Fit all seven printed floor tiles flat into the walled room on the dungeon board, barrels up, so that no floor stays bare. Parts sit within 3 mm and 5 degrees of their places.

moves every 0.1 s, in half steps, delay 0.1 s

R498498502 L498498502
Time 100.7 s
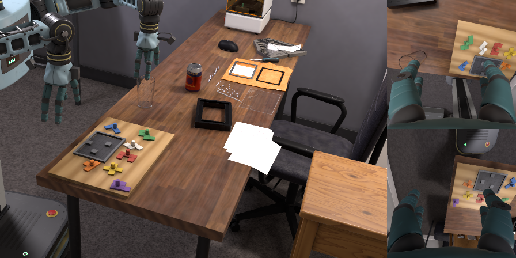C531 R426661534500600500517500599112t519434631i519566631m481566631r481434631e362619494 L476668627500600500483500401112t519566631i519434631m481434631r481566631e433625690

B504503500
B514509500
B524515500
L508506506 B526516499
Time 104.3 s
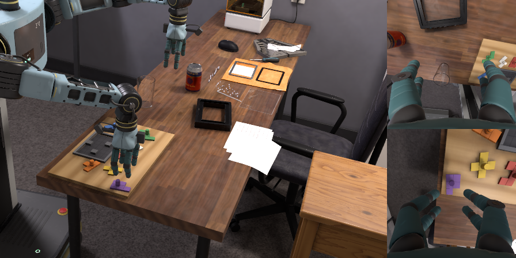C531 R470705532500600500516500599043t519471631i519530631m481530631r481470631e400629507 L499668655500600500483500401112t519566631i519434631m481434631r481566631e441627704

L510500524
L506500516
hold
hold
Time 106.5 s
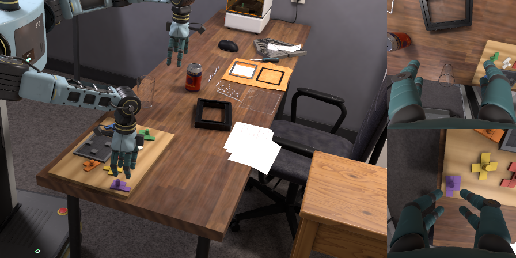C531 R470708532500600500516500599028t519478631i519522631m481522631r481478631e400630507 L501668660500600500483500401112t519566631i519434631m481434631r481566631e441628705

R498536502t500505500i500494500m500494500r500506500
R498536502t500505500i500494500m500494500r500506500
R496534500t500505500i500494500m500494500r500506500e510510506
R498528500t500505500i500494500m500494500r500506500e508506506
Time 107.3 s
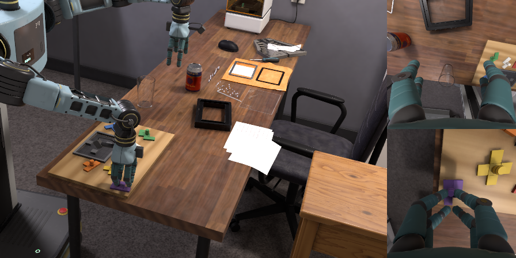C531 R470717533500600500515500599009t519487632i519512632m481508632r481492632e403633508 L501668660500600500483500401112t519566631i519434631m481434631r481566631e441628705

Rt500508497i500488495m500492495r500508495
Rt500510496i500484493m500488493r500512493
Rm500489494r500511494
hold
Rt500509497
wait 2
R498496500
R498488500
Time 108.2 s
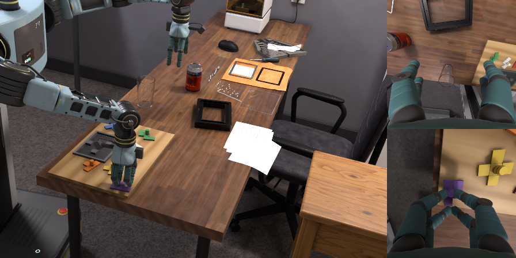C531 R470718533500600500515500599007t519488631i519511631m481506630r481494630e403634508 L501668660500600500483500401112t519566631i519434631m481434631r481566631e441628705

R498474502
R498458502
R498458502
R498470500
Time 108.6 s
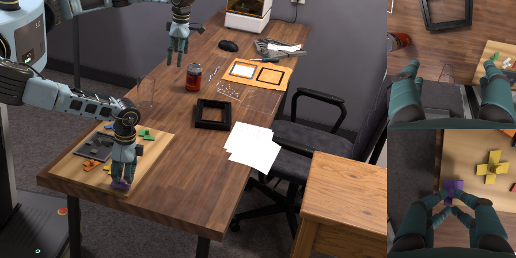C531 R470715533500600500515500599007t519488631i519511631m481506630r481494630e402633508 L501668660500600500483500401112t519566631i519434631m481434631r481566631e441628705

hold
hold
hold
R496488506500496500500
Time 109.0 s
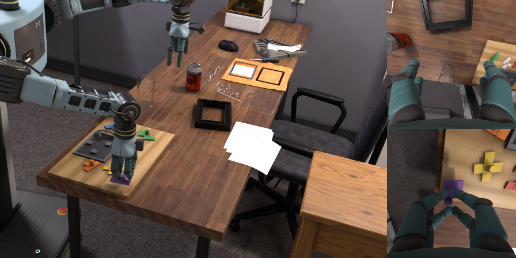C531 R470711532500600500515500599007t519488631i519511631m481506630r481494630e401631507 L501668660500600500483500401112t519566631i519434631m481434631r481566631e441628705

R492480514500488500500
R484482536500468500500
R474488558500446500500e506492506
R464496584500424500500e510490510
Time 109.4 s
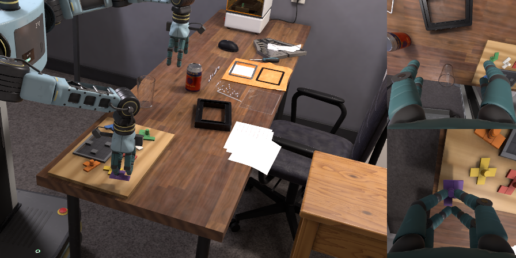C531 R468709536500600500504500600007t519488631i519511631m481506630r481494630e401631507 L501668660500600500483500401112t519566631i519434631m481434631r481566631e441628705

R454498600500408500500e514488514
R448498608500398502500e518494516
R444498610500396502500e522494520
R442498608502394502500e524494522
